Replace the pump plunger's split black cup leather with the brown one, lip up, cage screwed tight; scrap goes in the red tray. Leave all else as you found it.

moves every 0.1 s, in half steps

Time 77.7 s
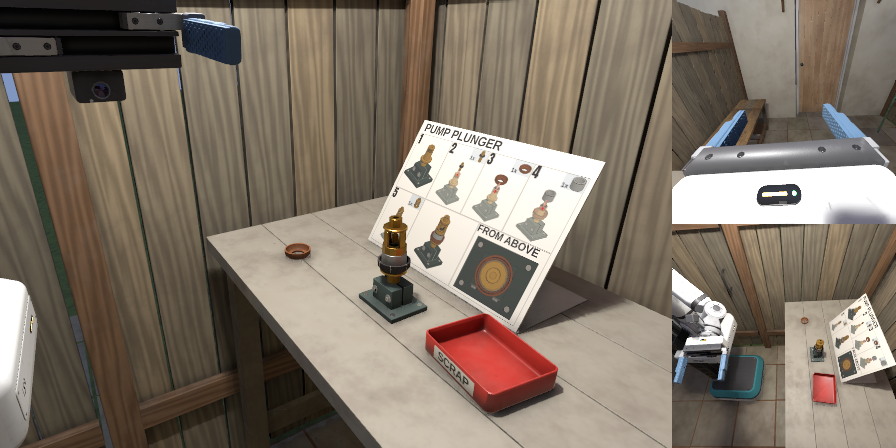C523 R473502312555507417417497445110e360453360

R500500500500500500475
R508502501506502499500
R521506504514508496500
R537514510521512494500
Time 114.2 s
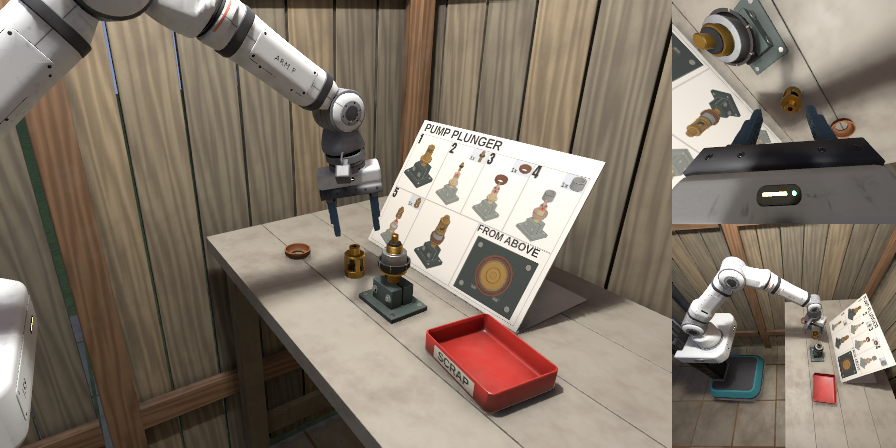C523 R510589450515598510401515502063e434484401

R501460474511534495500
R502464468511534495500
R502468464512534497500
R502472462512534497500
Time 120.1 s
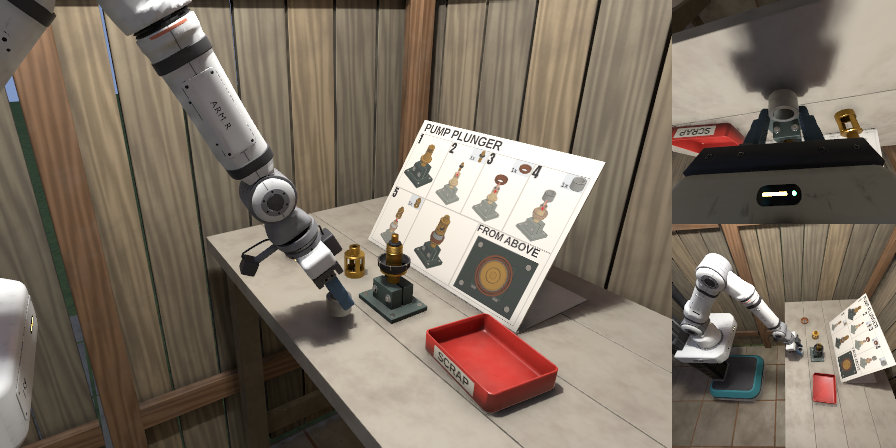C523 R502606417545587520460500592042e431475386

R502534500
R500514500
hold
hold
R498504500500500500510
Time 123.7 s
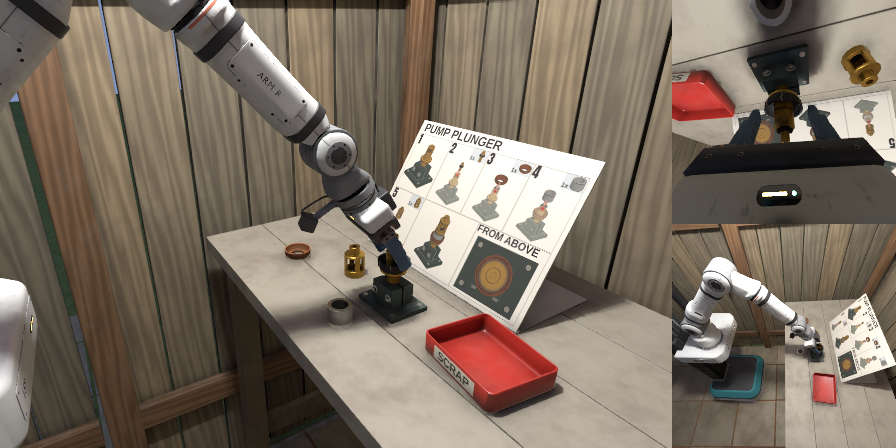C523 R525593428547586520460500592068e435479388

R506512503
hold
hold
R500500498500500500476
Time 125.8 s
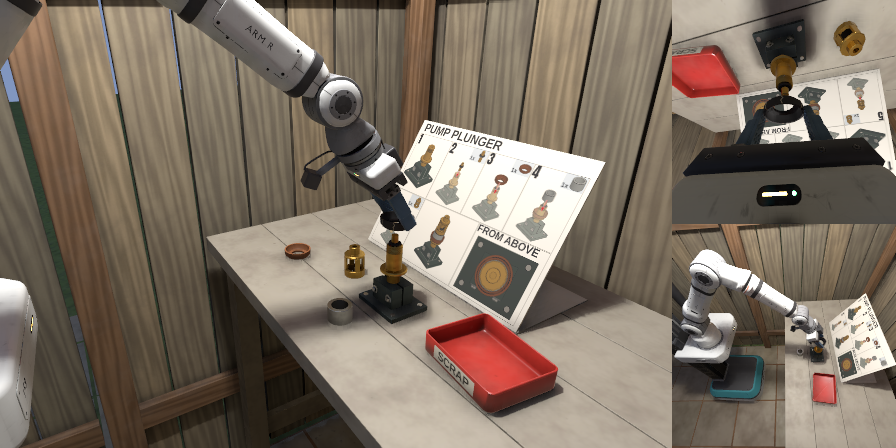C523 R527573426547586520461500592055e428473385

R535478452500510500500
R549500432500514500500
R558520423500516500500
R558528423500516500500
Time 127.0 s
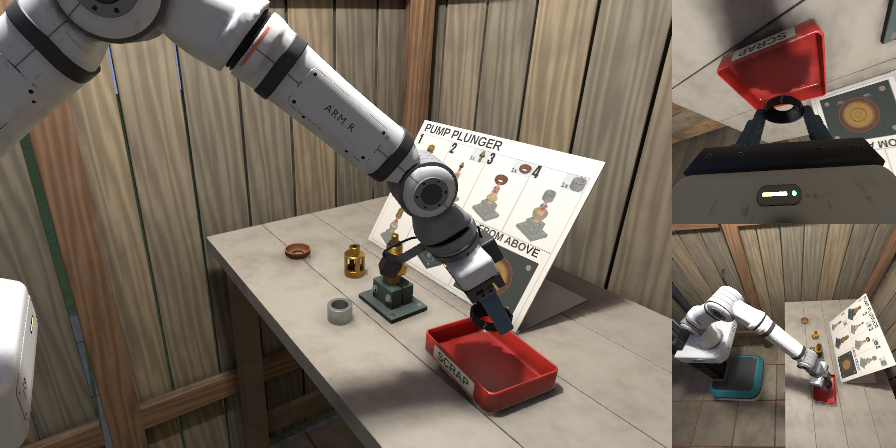C523 R556595386550586507486500599055e450490372

R503524494
hold
hold
hold
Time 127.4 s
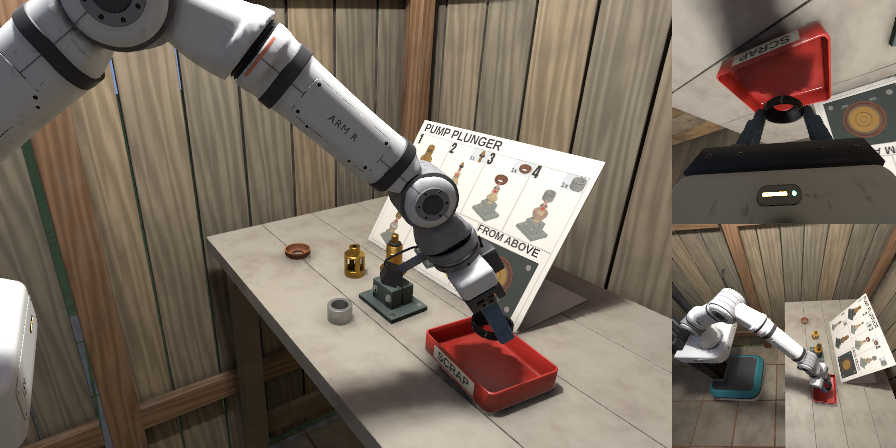C523 R556597385551586507487500599055e452492372

R504522502
R510546501
R508560501
R502560502
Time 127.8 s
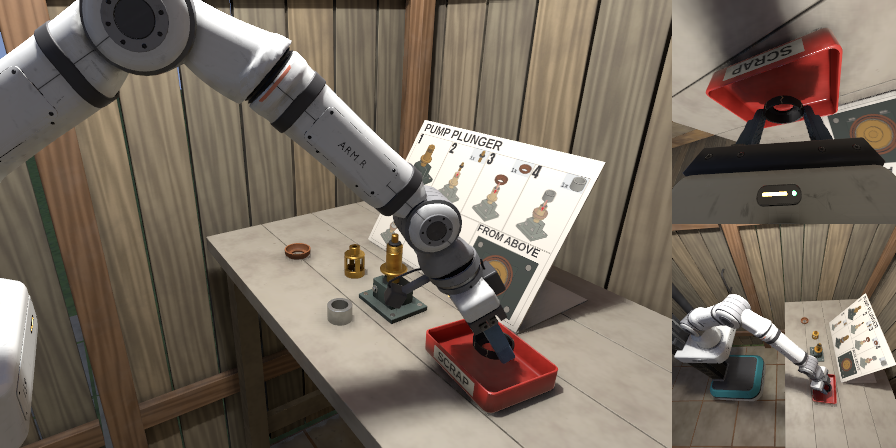C523 R557607386550586507487500599055e455497372

R498546500
R500530500
R500514500
hold
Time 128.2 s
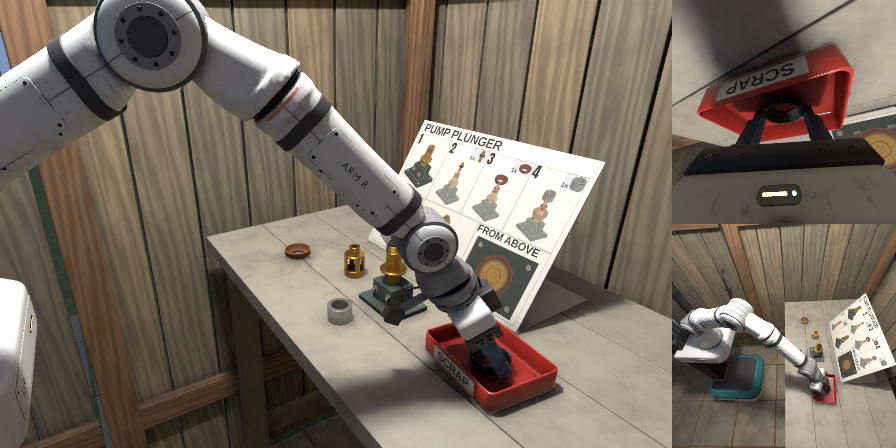C523 R557612386551586507487500599055e458501372

hold
R500504500500500500510
R500504500500500500509
hold
hold
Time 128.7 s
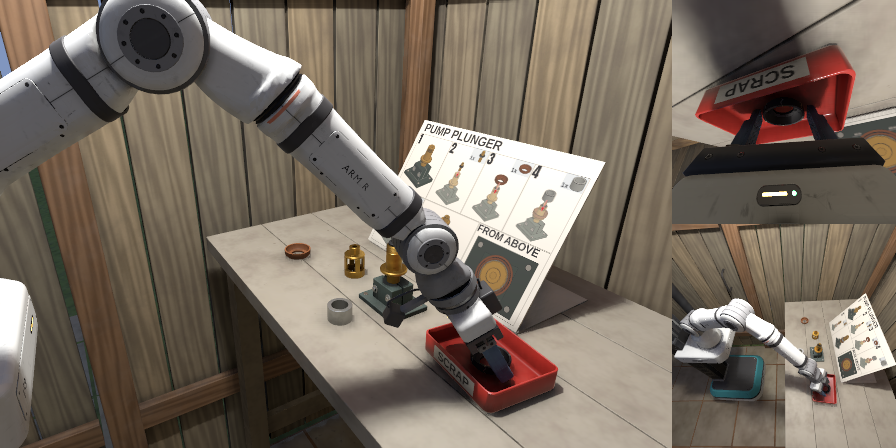C523 R558613386551586507487500599064e458502372

hold
hold
R496474498500500500513
R488446499
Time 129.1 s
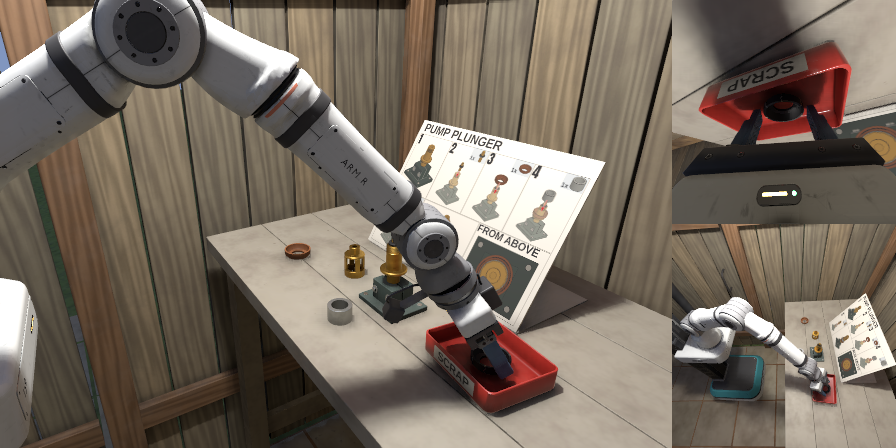C523 R557609386551586507487500599067e457500372

R466426504500498500500
R445424512500496502500
R430430526500494502500
R424440539500492502500
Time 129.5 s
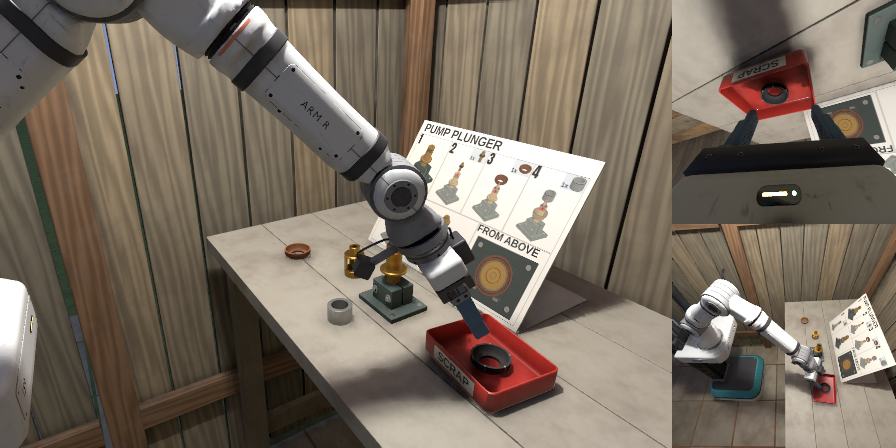C523 R545594390550586509483500599077e446486373

R421454551500490502500
R420466561500488502500
R421478567500484502500
R421484571500484502500
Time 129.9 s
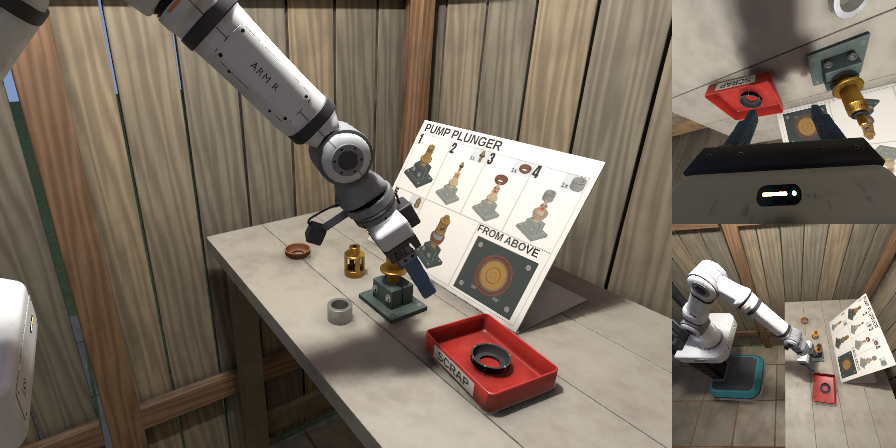C523 R528587403548587513473500596077e434475377

R424490575500484502500
R426496579498482500500
R426502579500480500500
R426506579500480502500
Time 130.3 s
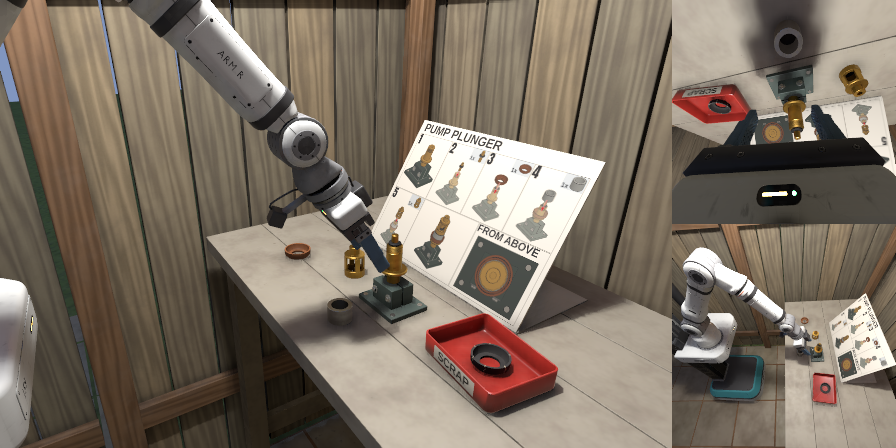C523 R514587418546587518462500593077e426470382

R428506580500480502500
R431508582500480502500
R431512584500480502500
R431512584500480500500
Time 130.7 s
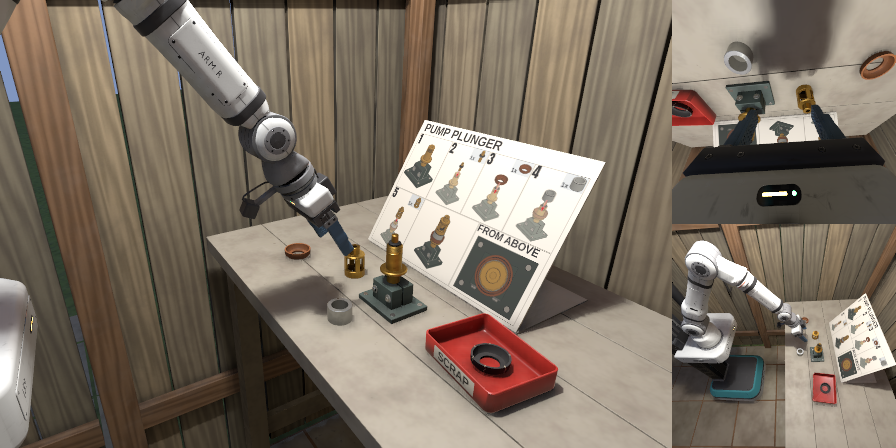C523 R498589438542587525448500585077e420469389

R431514584500480500500
R433516584500478502500
R435520584500478502500
R437524585500480502500
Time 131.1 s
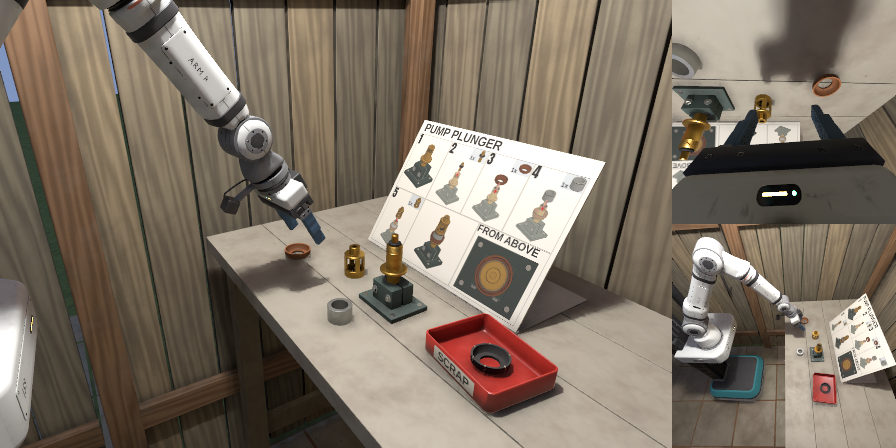C523 R484593456537588531435500576077e417470397

R441530587500480500500
R451534584500482500500
R469538566500488502500
R487536546500494502500
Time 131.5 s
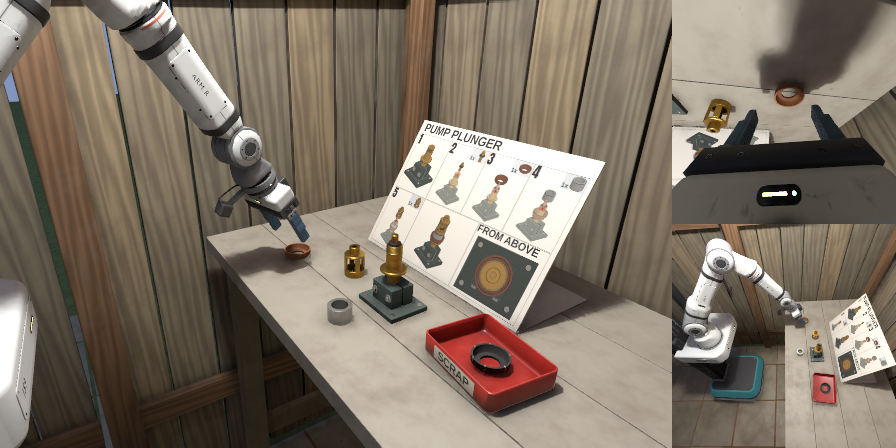C523 R476600472533588535427500569077e417476408

R496522523500496500500
R499506508
hold
R500500500
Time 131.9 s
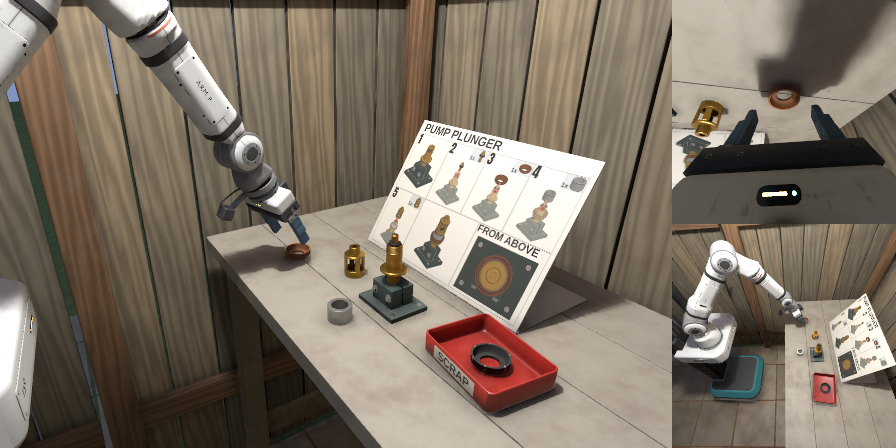C523 R476602474532588535426500568077e418478410

R502504502500500500491
R505516506
R509530511
R512538517
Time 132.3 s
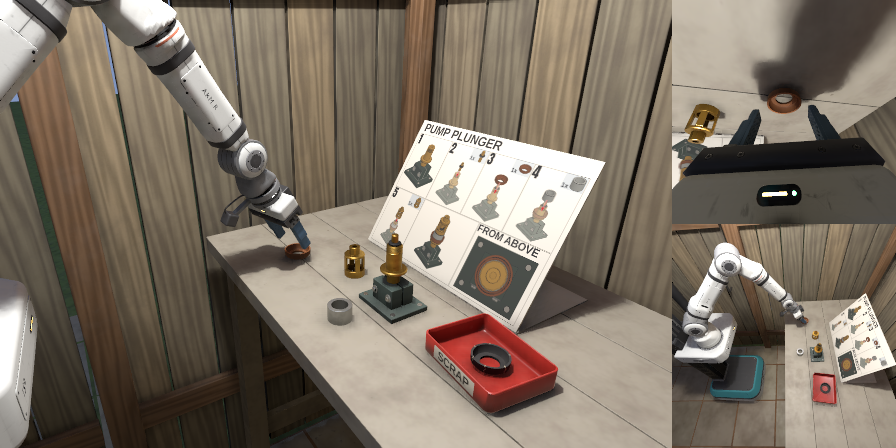C523 R478607475532588535426500568068e420481412

R512538517
R509532513
R509524509
R505512506
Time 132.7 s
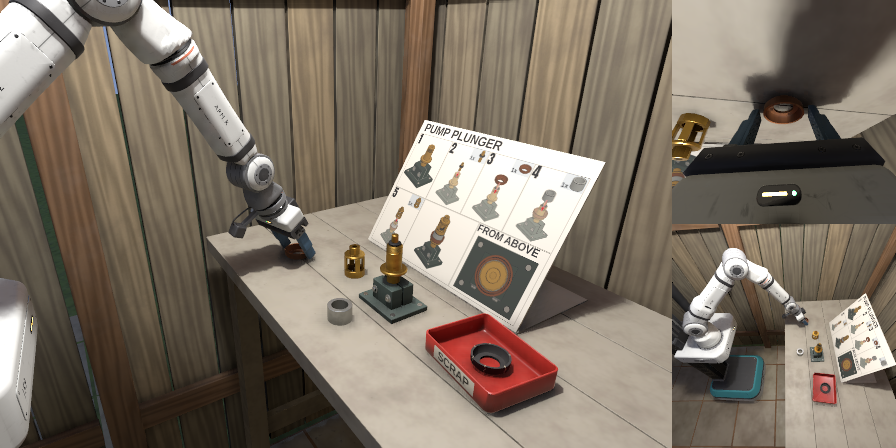C523 R480613478532588535426500568068e423487416

R502502502
hold
R500500498500500500476
hold
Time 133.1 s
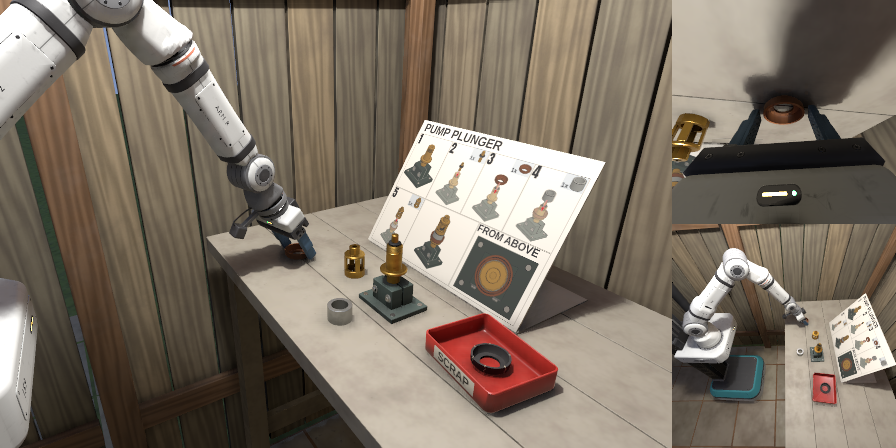C523 R480613478532588535426500568067e423487417

hold
hold
hold
hold
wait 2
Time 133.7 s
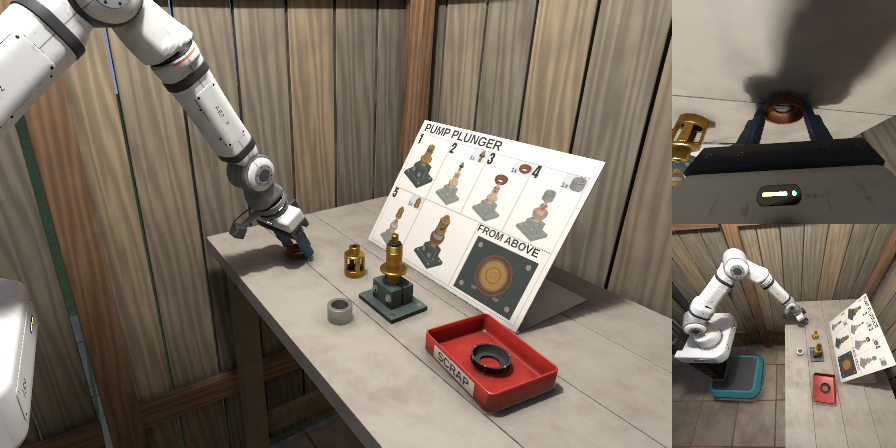C523 R480613478532588535426500568055e423487417

R500474500
R502448498
R512428485500504500500
R529424469500508500500
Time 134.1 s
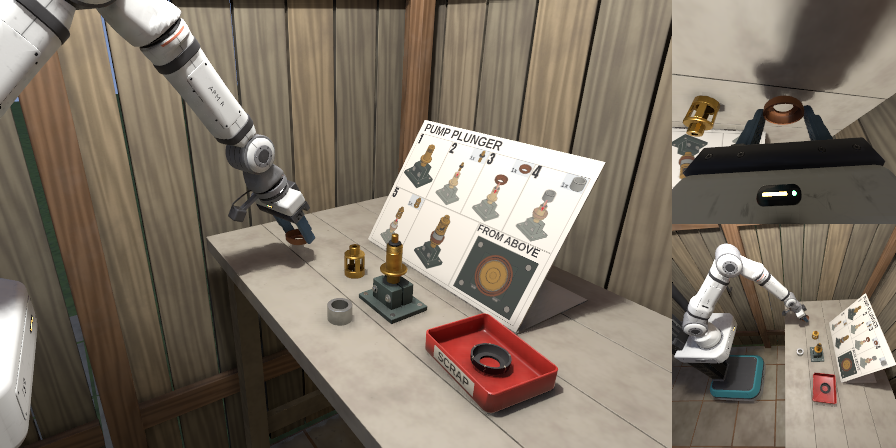C523 R482602476533588535428500569055e421482412

R545428455500512500500
R554436444500514500500
R559444437500516500500
R561448435500516500500
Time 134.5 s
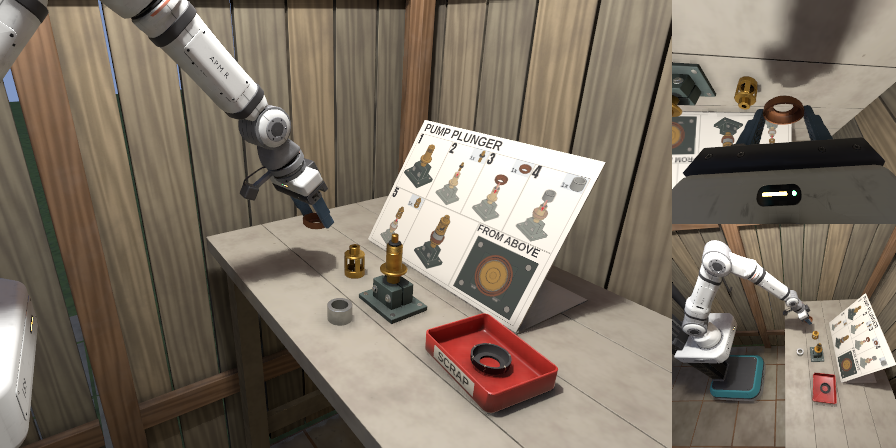C523 R493589463537588531435500576055e420474402

R563452435500516500500
R563454433498516500500
R565458430498518500500
R565460430500518500500
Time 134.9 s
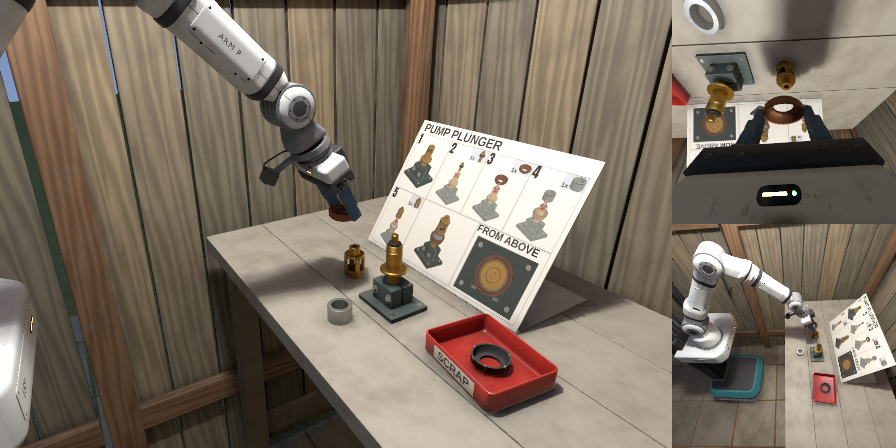C523 R507579449540588526445500584055e421471394

R567464430500516500500
R569466430500516498500
R569478430500518498500
R565490434500516500500
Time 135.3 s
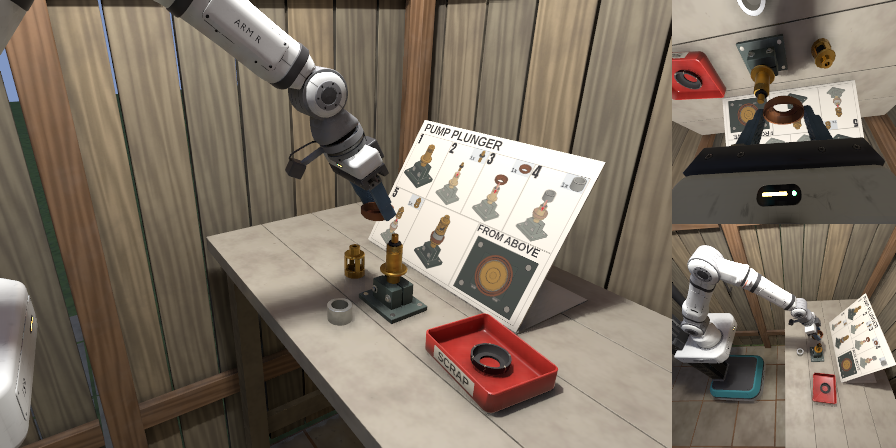C523 R521573433543588521456500590055e425471387

R549512452500512500500
R529528473
R511522491
R502508498
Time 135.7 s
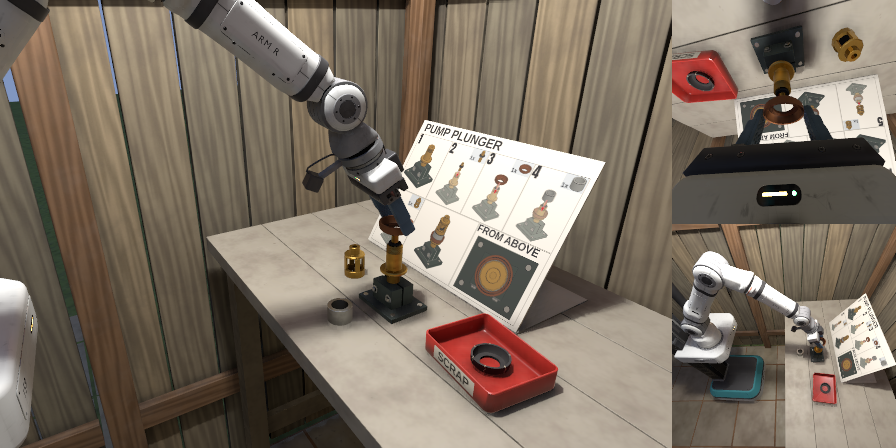C523 R526577428544588520459500591055e430474386

hold
R500500500498502500500
hold
R500500500500500500500
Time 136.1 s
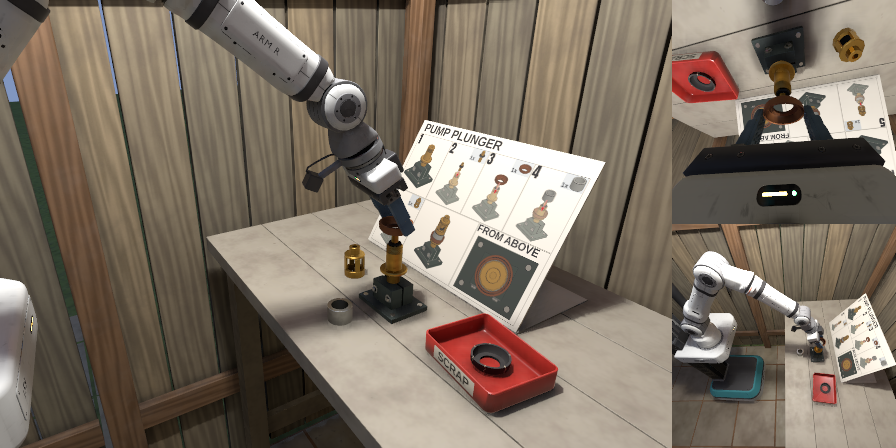C523 R526577428544588519460500592055e430474386

hold
hold
R498514500
R498530500
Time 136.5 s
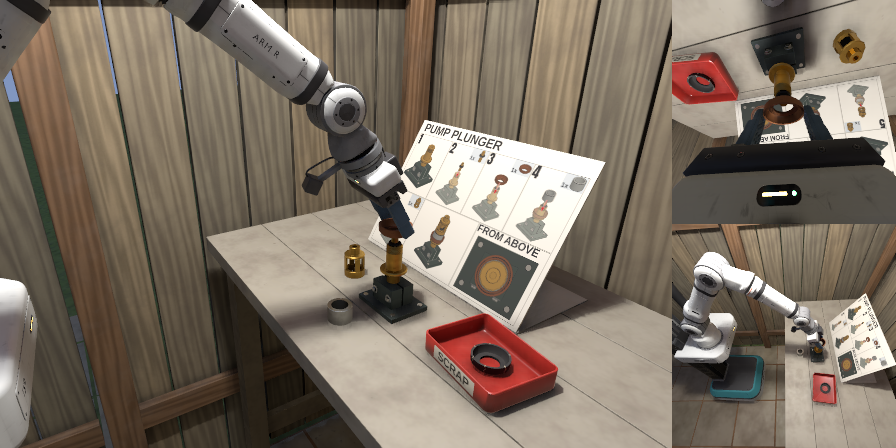C523 R526578428544588519460500592055e430475386

R500530500
R500518500
R498510498
R500508500
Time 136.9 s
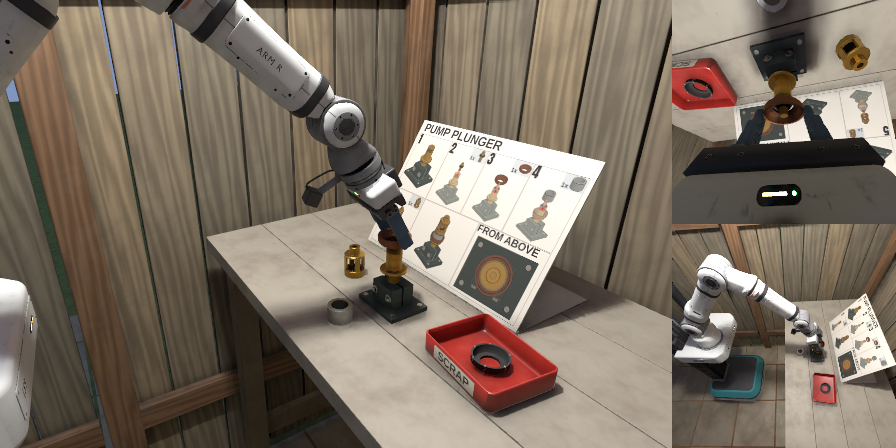C523 R526583428544588519460500592055e432476387

R502506502
R504506502
R502506500
R502508500
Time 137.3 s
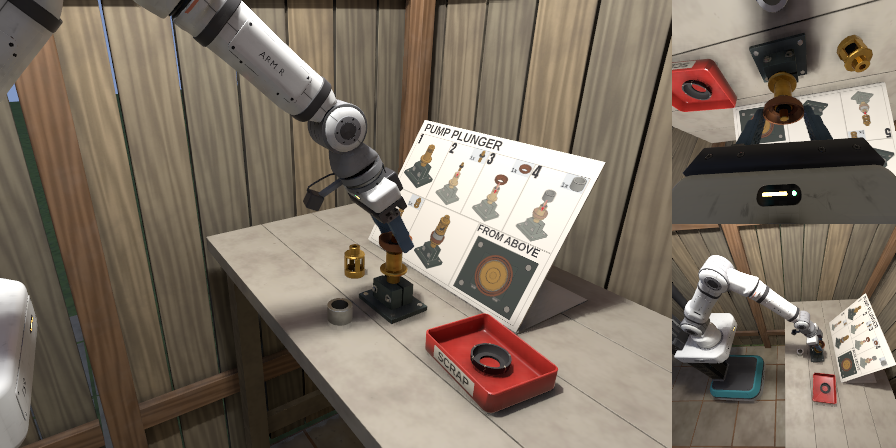C523 R527585428544588519460500592055e433477387

hold
hold
hold
R500514500
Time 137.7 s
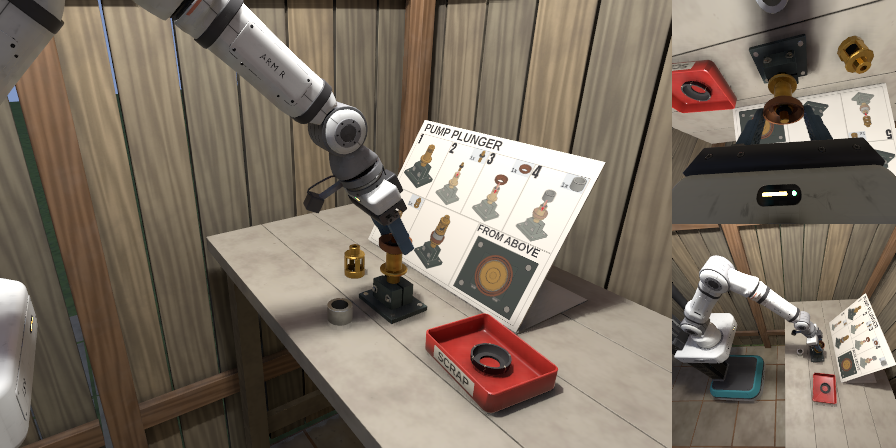C523 R527586428544588519460500592055e433478387

R500530500
R500540500
R500536500
R500526500
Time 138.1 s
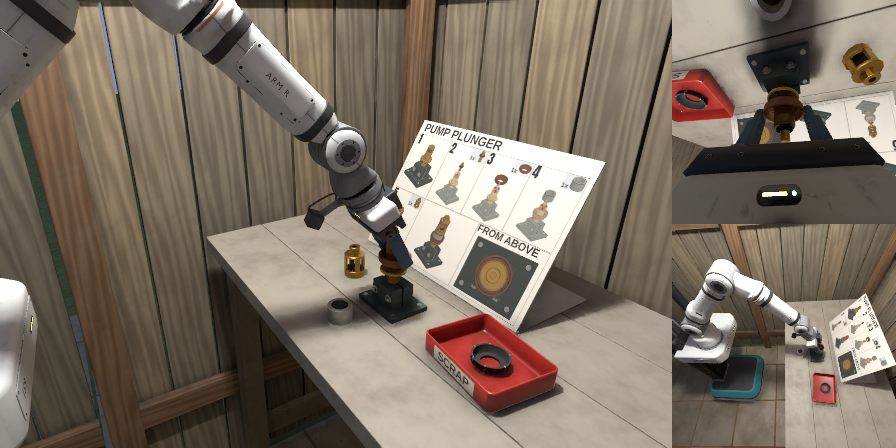C523 R527592428544588519460500592055e436480389

R498520500
R498510500
hold
hold
R500506500500500502511
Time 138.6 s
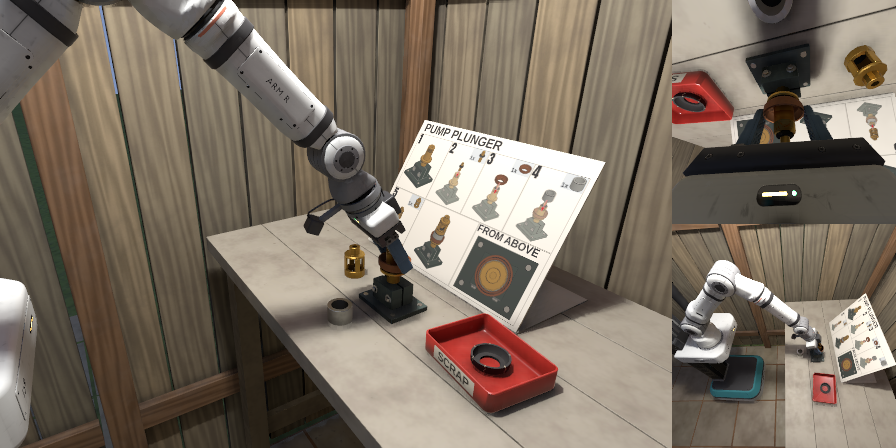C523 R527594428545587519460500592055e437481389

hold
hold
hold
hold
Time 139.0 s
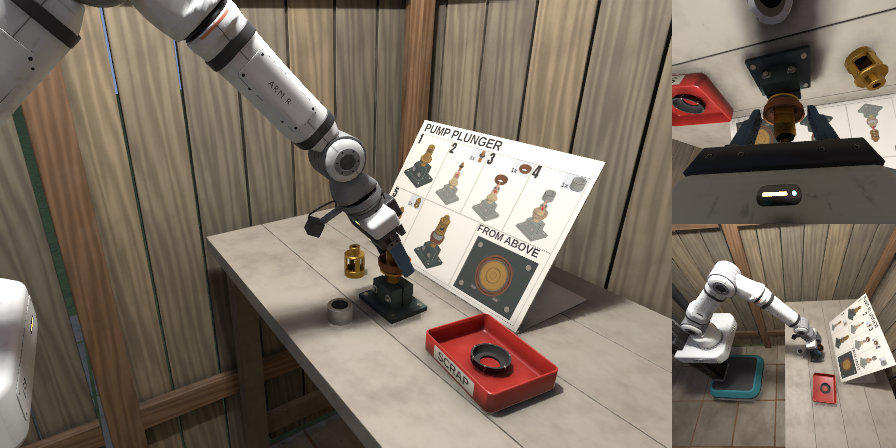C523 R527595428544588519460500592066e437482389

R498498498
hold
hold
hold
R492476497500500500497
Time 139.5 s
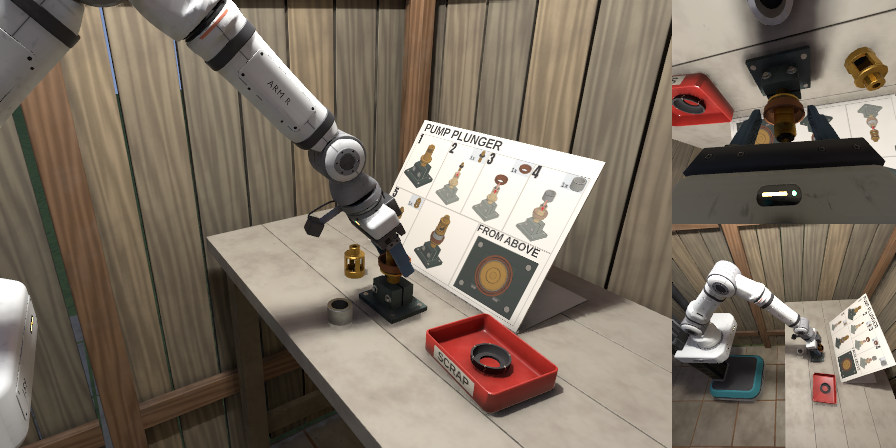C523 R527595428544588519460500592066e437482389

R481456492
R453456479
R430472466500500498500
R417492459
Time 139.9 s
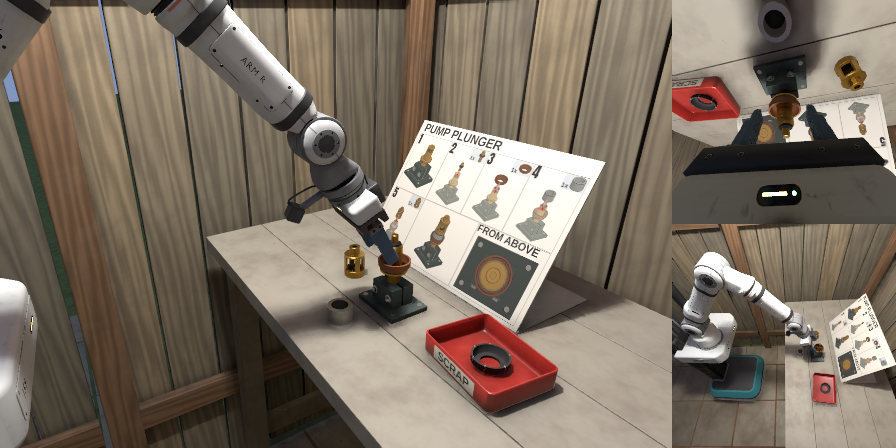C523 R517588424545587519460500592063e428473385

R413510459
R419530461
R430544466500500500500
R453550479
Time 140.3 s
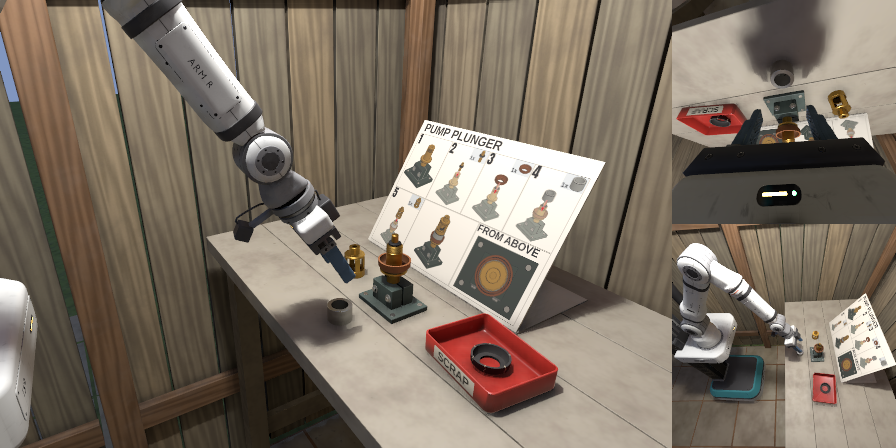C523 R500593416545587520460500592063e422468382

R479546490
R494530497
hold
hold
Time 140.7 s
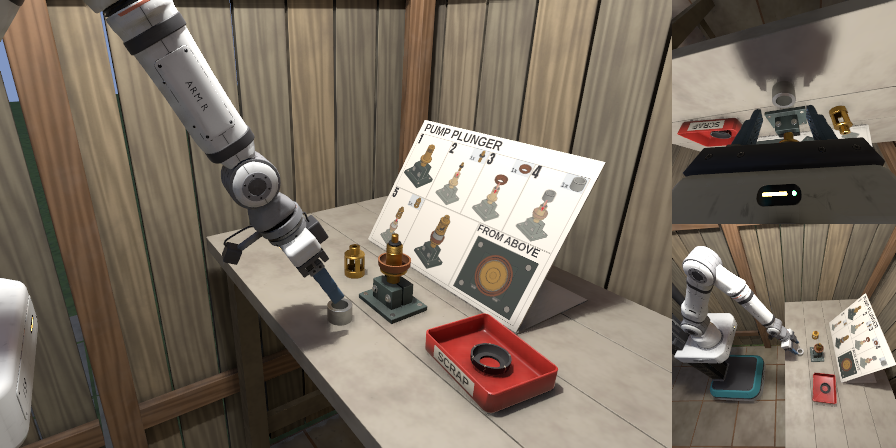C523 R497599415545587520460500592063e424470383

hold
R508516503500500500491
R517532508
R521540510
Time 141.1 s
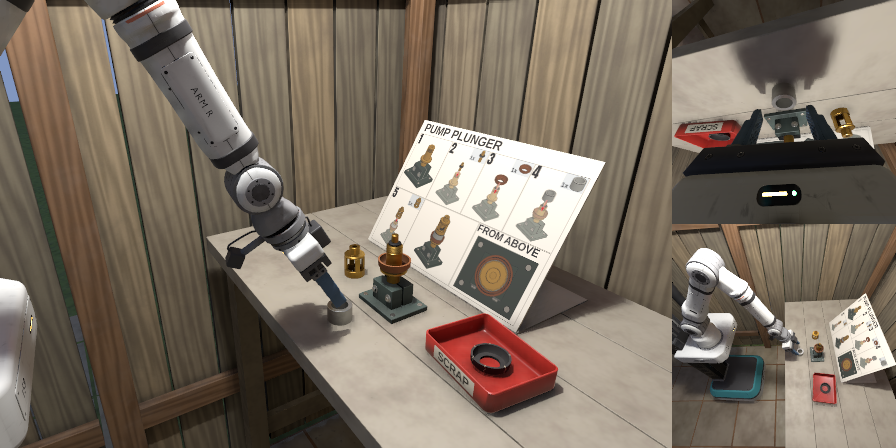C523 R499602415545587520460500592059e427472385

R519538510
R517532506
R513524505
R506512503
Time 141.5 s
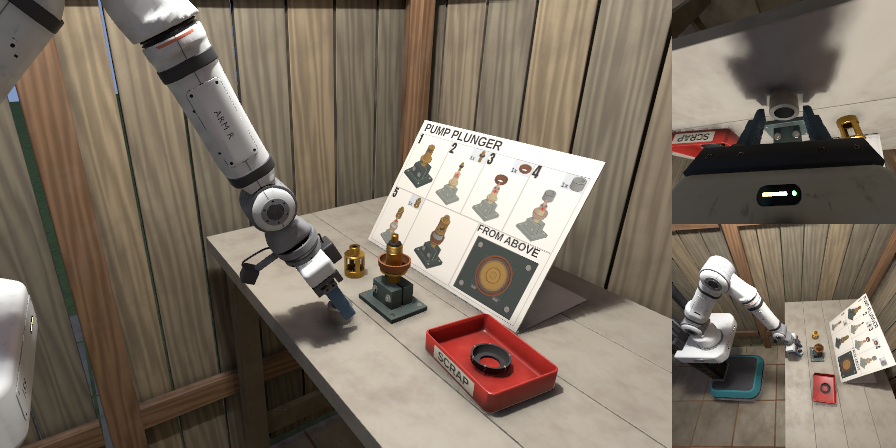C523 R502609417545587520460500592054e434478387

hold
hold
R500500500500500500476
hold
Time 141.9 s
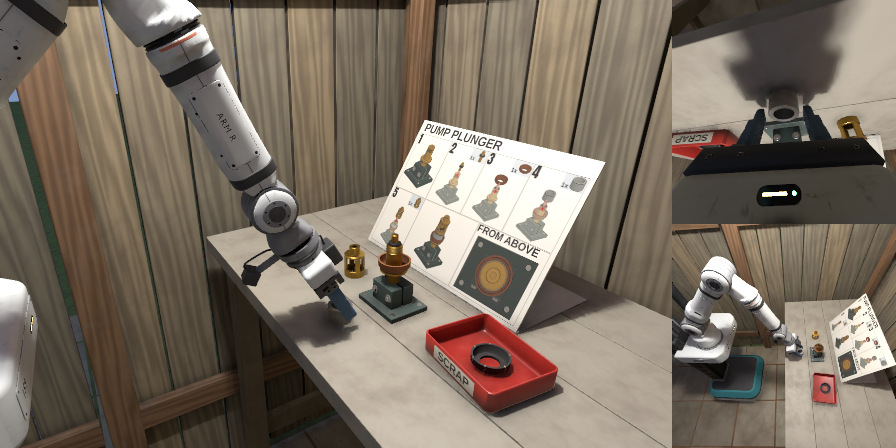C523 R503610417545587520460500592054e434478388

hold
hold
hold
hold
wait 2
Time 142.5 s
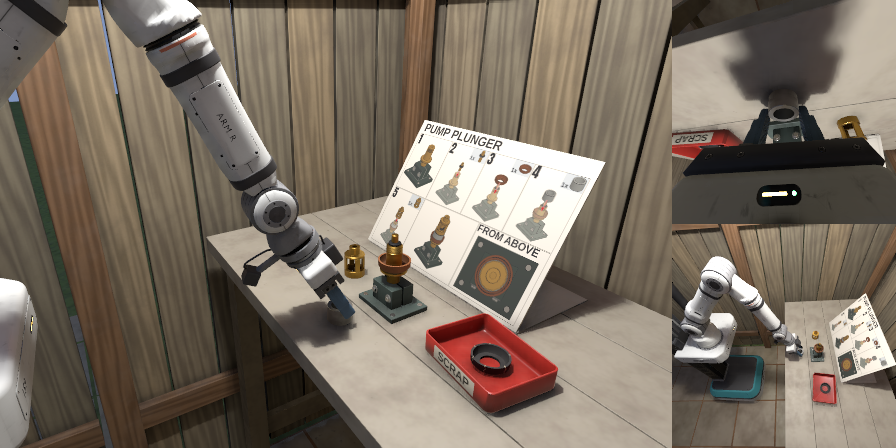C523 R503610417545587520460500592042e434478388

R500478498
R500452500
R500426500
R502412502
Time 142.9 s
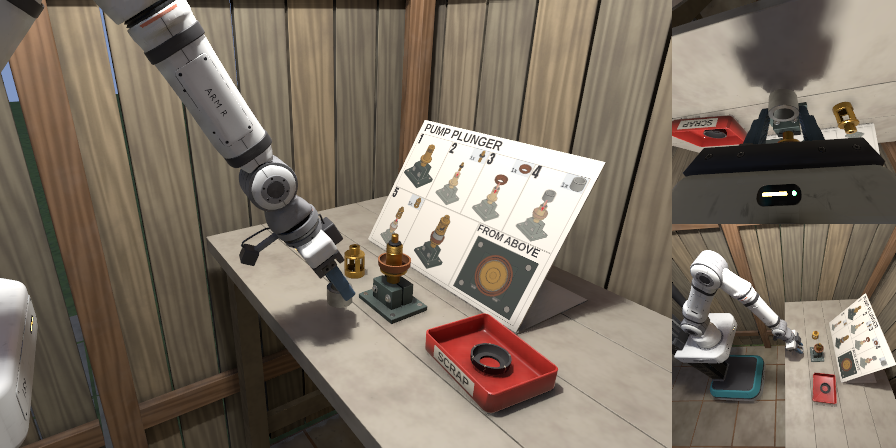C523 R503599417545587520460500592042e428473385

R506404503
R513404507
R521406510
R532412515
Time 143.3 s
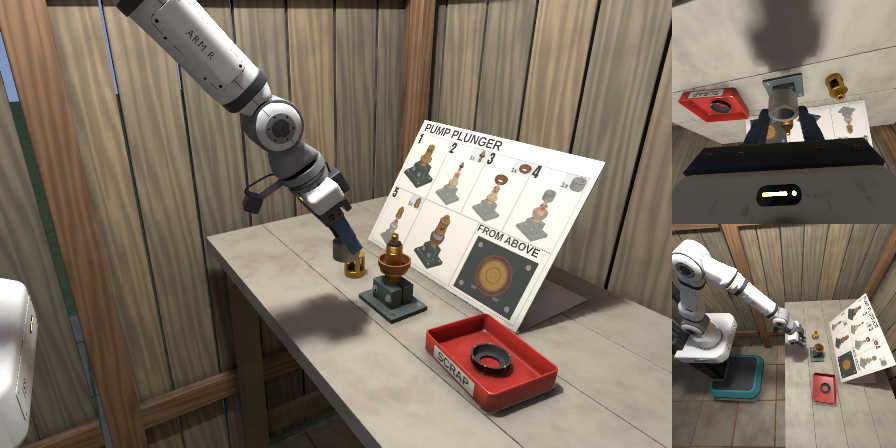C523 R505581419545587520460500592042e418465381

R549424523
R562442531
R572472536
R572500534
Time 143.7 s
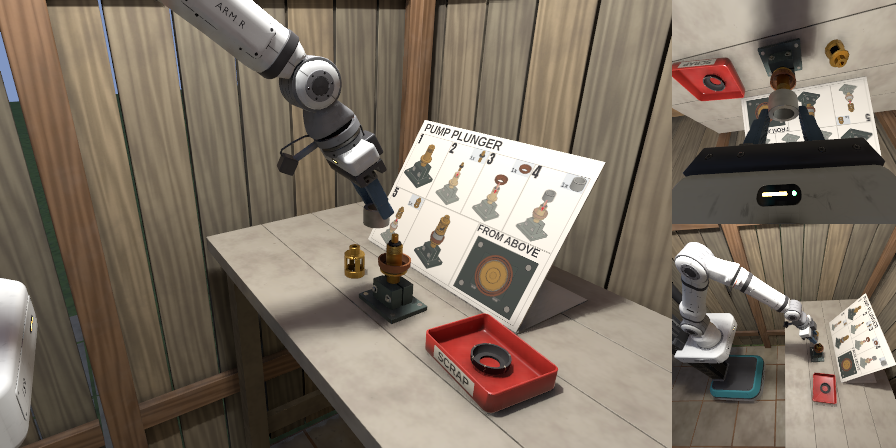C523 R520569425545587519460500592042e420467382

R555522526
R532530515
R513520505
hold
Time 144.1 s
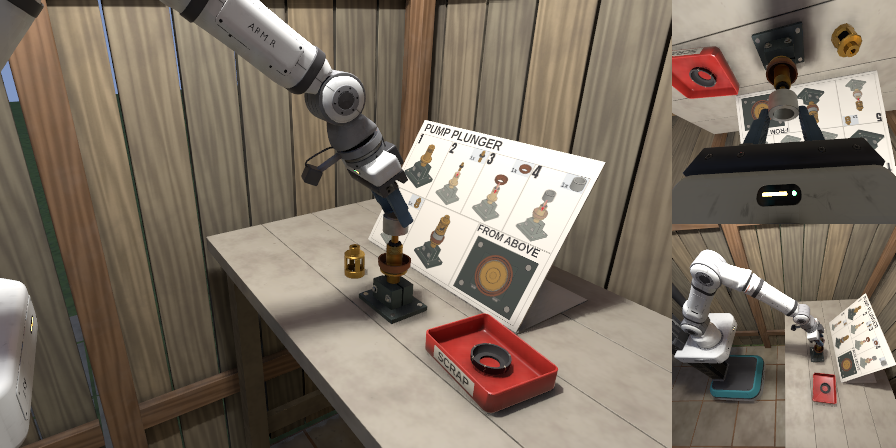C523 R527574428545587520460500592042e428473385

hold
R498498500
R498502500
R498514500
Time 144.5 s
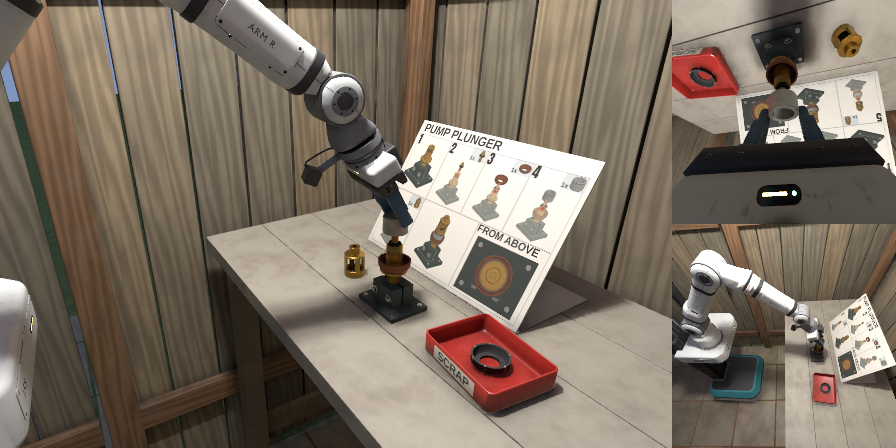C523 R526575428545587520460500592042e428473385

R498526500
R500526500
R500520500
R500512500
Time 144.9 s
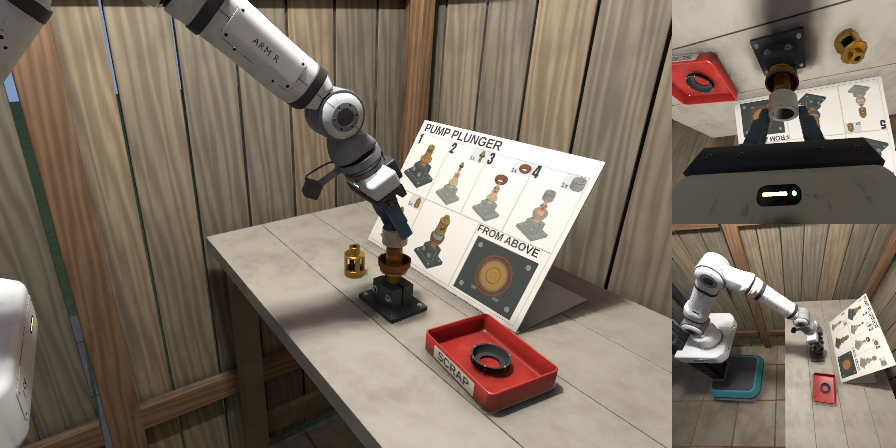C523 R526580428545587520460500592042e430475386

R498506500
R500504500
R502502500
R502504500
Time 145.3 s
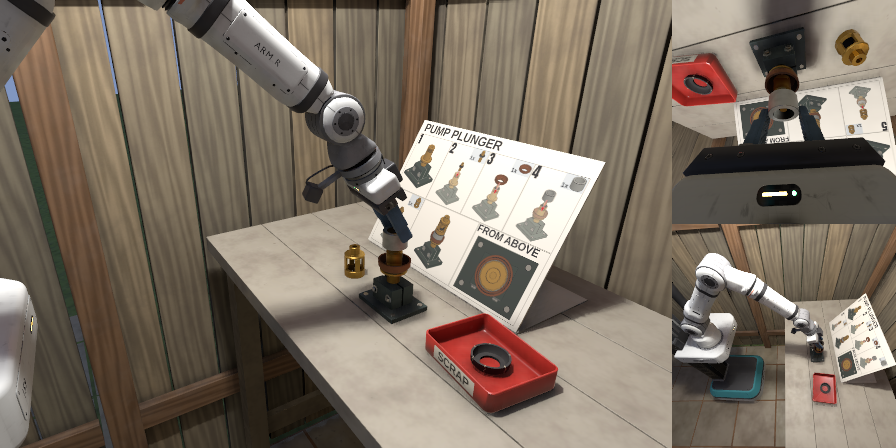C523 R527581428545587520460500592042e431475387

R500506500
hold
hold
hold
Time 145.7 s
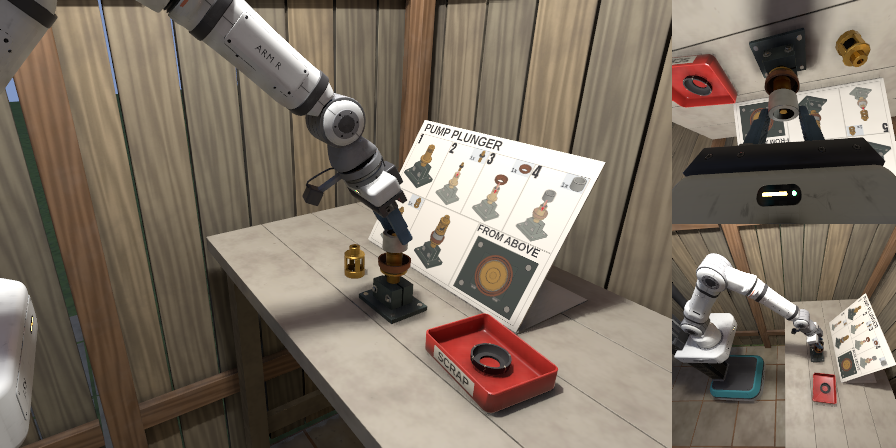C523 R527582428545587520460500592042e431476387

R500514500
R500528500
R500534500
R498528500
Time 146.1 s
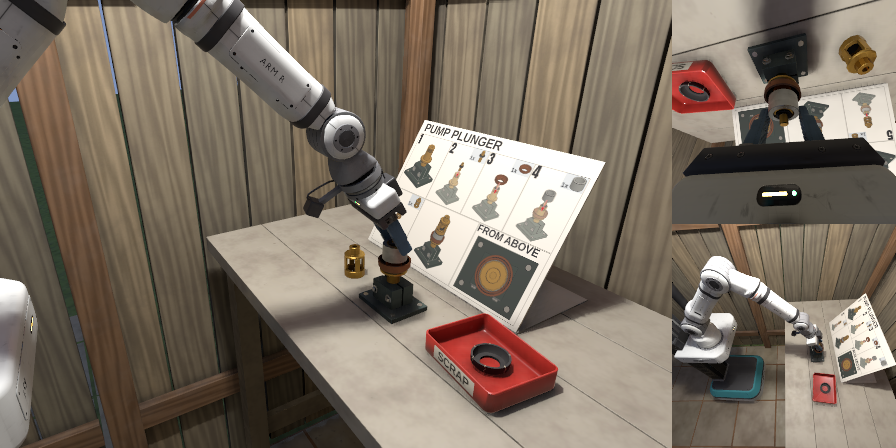C523 R527587428545587520460500592042e433478388

R498524500
R500518500
R500508498
hold
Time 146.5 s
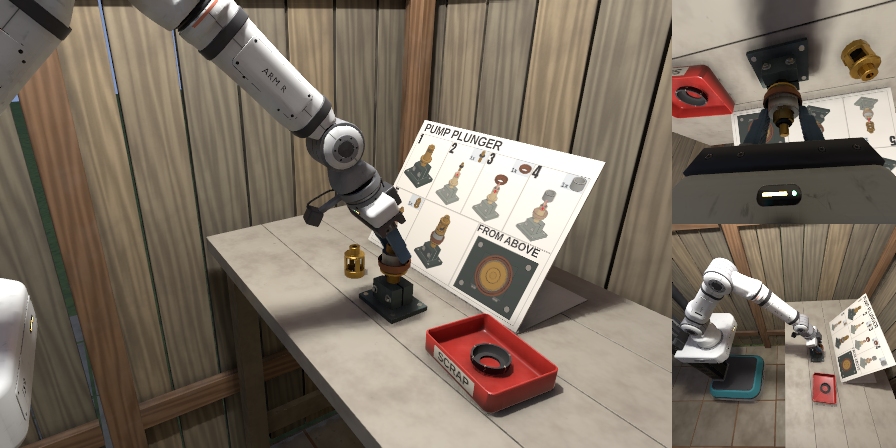C523 R527590428545587520460500592042e435479388

hold
R500502500500500500510
hold
hold
hold
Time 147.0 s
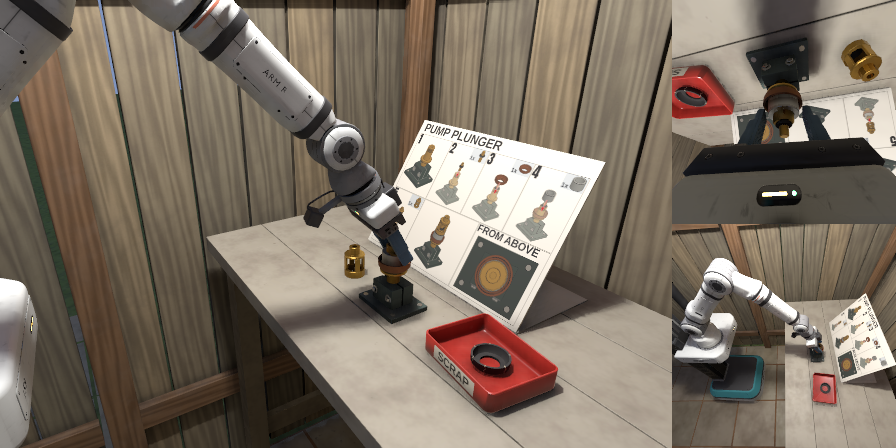C523 R527591428545587520460500592052e435480388

hold
hold
R479490492499500506511
R458478487495498513500
R439470493490496519500
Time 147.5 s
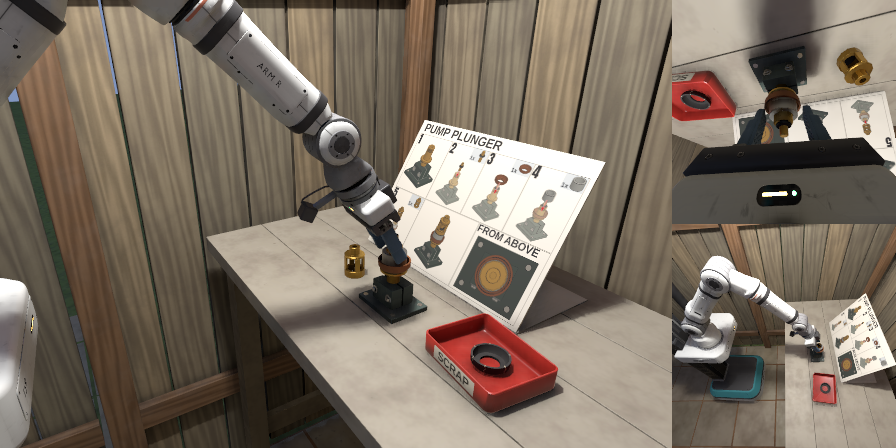C523 R522589427541589519459500591057e433477387

R430472508487494524500
R437484535485490526500
R452496560487486528500
R468512578487484526500
